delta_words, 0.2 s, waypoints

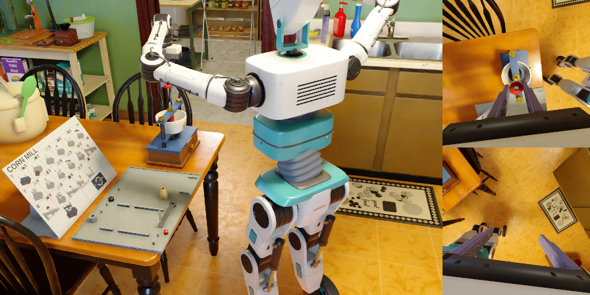R 383 517 1841, 0 100 0, 86 0 51, 128. L -242 630 1682, 0 100 0, 96 0 -28, 37. Base. Camera 1732, -1 49 87, 100 3 0

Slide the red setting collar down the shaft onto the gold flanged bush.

R right 0 L left 1 down 58 away 1 tipaway 0 close 10 B500500500
